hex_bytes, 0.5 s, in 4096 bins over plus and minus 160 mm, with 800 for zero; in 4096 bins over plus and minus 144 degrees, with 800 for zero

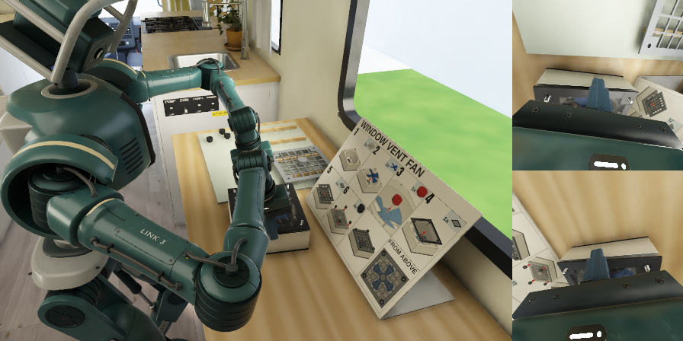R 41 602 614, 22 97 4, -96 23 -14, 0. L 10 602 821, 22 97 4, 97 -22 14, 0. Base. Camera 1543, 0 56 83, 100 0 0

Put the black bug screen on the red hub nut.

9998265E57E77FB7FFA2E9759C06C88277DA8C5A2E800800800
